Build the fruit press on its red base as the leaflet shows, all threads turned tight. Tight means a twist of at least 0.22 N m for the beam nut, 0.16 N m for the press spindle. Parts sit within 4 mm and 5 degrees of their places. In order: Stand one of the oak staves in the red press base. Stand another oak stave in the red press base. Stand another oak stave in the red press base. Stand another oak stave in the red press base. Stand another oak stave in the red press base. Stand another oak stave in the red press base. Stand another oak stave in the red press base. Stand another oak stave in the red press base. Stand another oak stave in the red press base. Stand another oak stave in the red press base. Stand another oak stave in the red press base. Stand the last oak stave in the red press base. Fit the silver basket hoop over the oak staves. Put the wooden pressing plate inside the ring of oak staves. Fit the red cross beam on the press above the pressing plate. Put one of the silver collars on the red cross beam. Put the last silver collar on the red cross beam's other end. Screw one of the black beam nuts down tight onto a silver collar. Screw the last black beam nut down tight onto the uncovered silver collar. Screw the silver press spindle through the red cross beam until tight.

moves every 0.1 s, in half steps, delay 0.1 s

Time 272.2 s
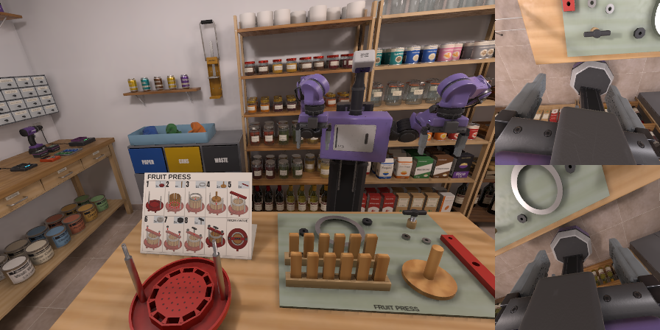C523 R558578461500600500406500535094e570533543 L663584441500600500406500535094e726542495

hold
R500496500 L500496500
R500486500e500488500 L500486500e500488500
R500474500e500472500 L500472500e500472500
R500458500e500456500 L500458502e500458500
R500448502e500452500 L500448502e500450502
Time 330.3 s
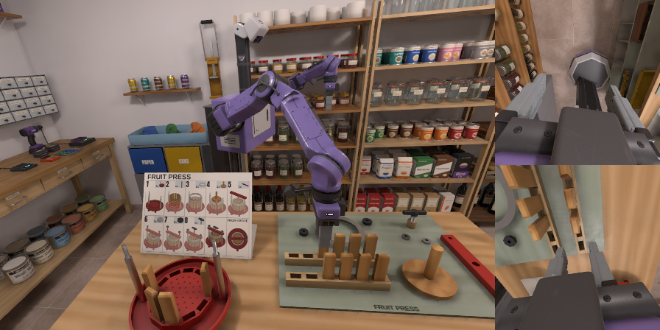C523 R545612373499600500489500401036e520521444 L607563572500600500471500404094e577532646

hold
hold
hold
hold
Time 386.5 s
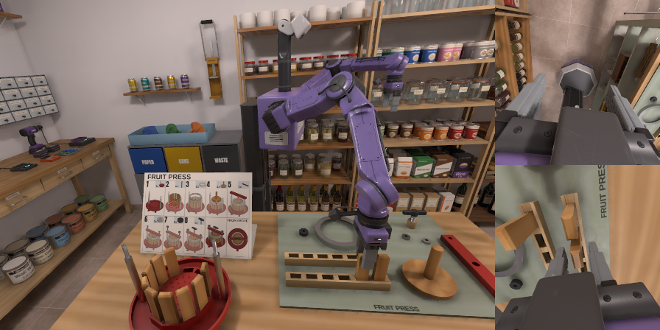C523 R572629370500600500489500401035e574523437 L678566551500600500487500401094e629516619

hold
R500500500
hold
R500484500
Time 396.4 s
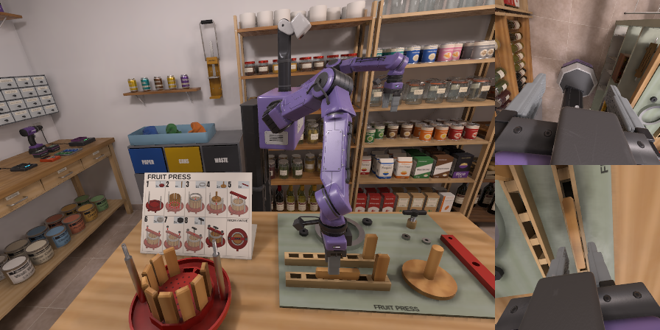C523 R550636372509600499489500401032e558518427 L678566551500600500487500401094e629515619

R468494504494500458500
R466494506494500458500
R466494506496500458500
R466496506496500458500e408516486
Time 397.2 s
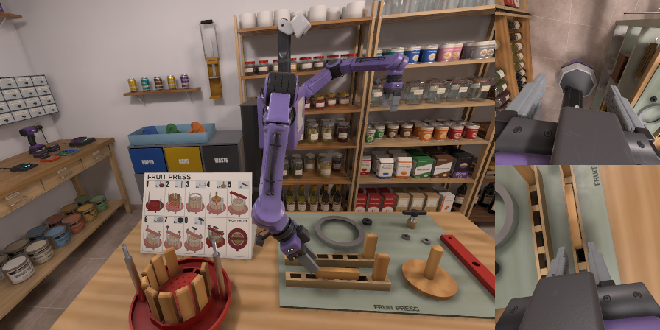C523 R538633374560580493489500401032e522518419 L678566551500600500487500401094e629515619

R484496502498500482500e484522492
R492498502
hold
hold
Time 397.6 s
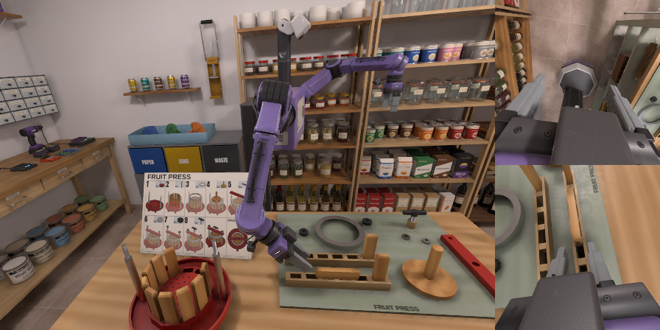C523 R534633374570571492489500401032e518523418 L678566551500600500487500401094e629516619

hold
R508510498e508510494
R516522496e514518490
R524530496500498500500e512524488
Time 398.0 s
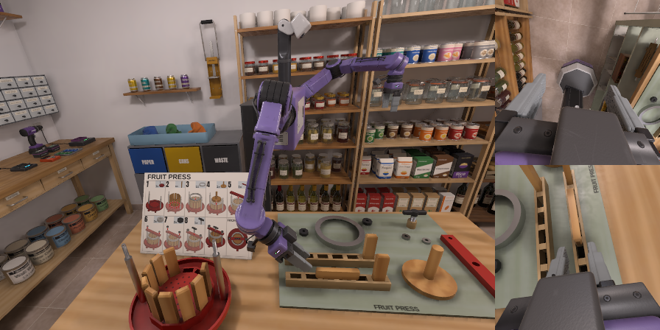C523 R534633374570571492489500401032e518523418 L678566551500600500487500401094e629516619

R528530496e506522490
R528528498
R526524498
R518518500
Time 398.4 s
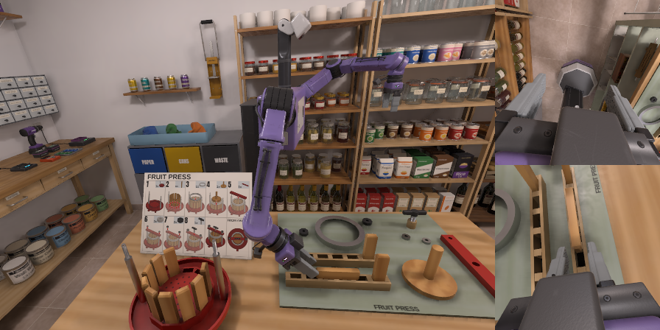C523 R539639373570571493490500401032e520527416 L678566551500600500487500401094e629515619

R510510500
hold
R502500500
hold
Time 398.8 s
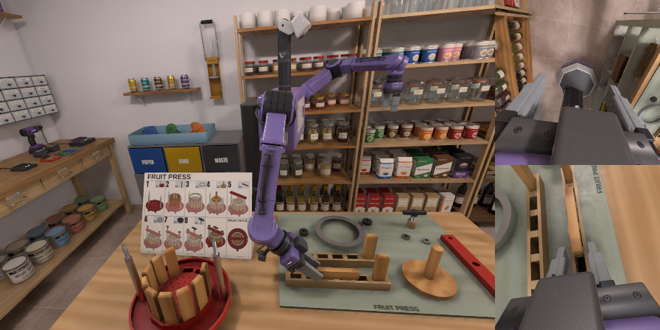C523 R542641373570571493490500401032e519529415 L678566551500600500487500401094e629515619

R500498500500500500468
R500500500
hold
hold
R500484500
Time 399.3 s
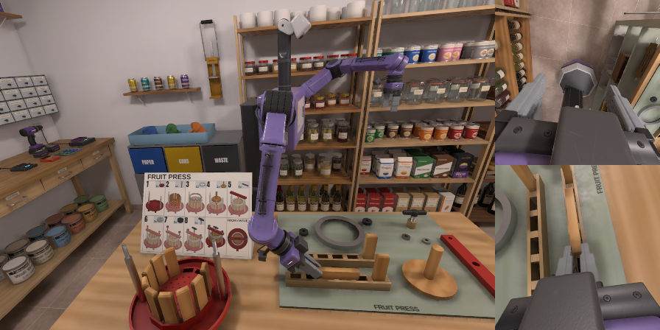C523 R542641373570571493490500401013e520529415 L678566551500600500487500401094e629515619

R500458500
R490436500500500506500
R470430504502500518500
R450434506504498530500
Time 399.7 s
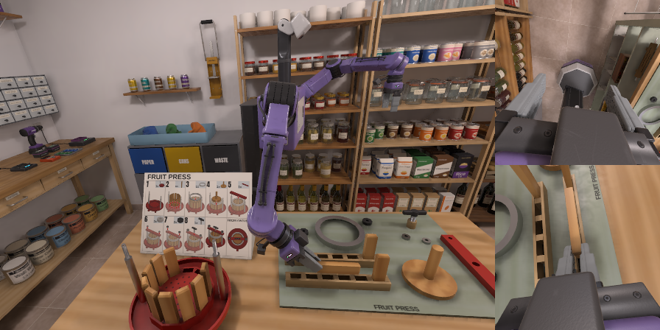C523 R541633373568573492489500401013e522523417 L678566551500600500487500401094e629515619

R432444506504498538500
R420452506506496542500
R414456506506496542500e562474522
R410456508506496542500e560484518
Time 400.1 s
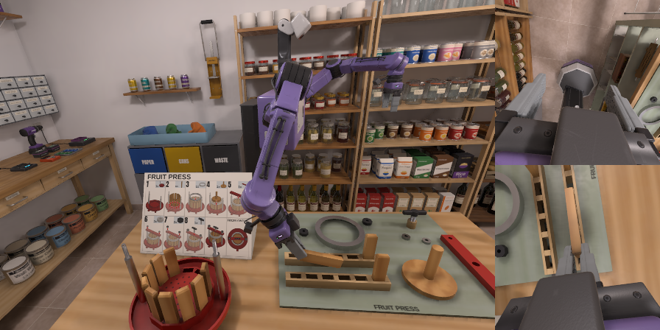C523 R528623374549587495491500400013e532513422 L678566551500600500487500401094e629515619

R408456508504498542500e556490516
R408456508504498544500e552496514
R406456508504498544500e548502512
R406454506504498542500e546510508
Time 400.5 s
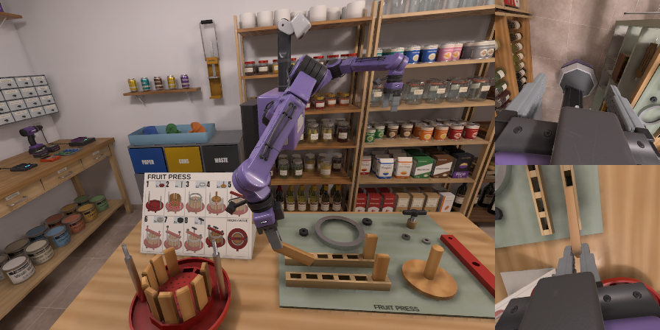C523 R511614375524597498492500400013e542510426 L678566551500600500487500401094e629515619

R406454506504496542500
R406452506504496542500
R406452506504498544500
R406450506504498544500
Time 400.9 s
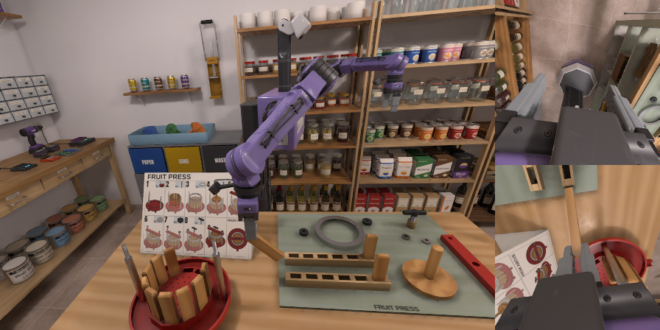C523 R493605376497600500494500400013e550512427 L678566551500600500487500401094e629515619

R408450506502498544500e532532494
R408450506502498542500e528536490
R408450506502498542500
R406450506504498542500
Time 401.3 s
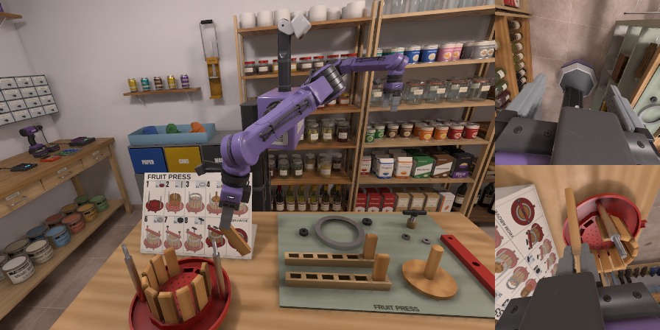C523 R476596377470595501495500400013e555517426 L678566551500600500487500401094e629515619

R408448508502496544500
R408448508502496544500e512544484
R410448506502496544500e508548482
R416456506502498540500e500548480
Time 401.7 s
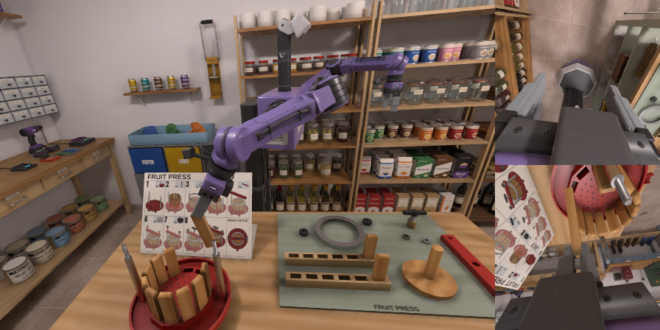C523 R459586378445584502497500400013e558524424 L678566551500600500487500401094e629515619

R428474504500498534500e498542484
R450490502500498524500e498534488
hold
hold
